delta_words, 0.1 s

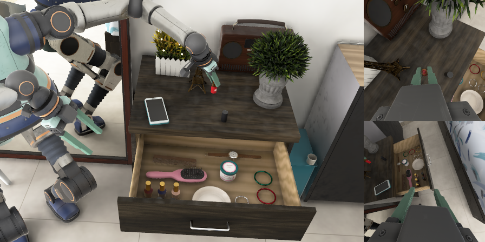R -195 688 653, 55 83 10, -28 30 -91, 52. L 167 803 1085, 39 87 30, 60 1 -80, 15. Camera 1572, 4 68 73, 100 -5 0

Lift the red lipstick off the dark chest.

R right 14 down 15 away 7 ccw 5 tipright 8 L left 22 up 18 near 36 cw 7 close 3
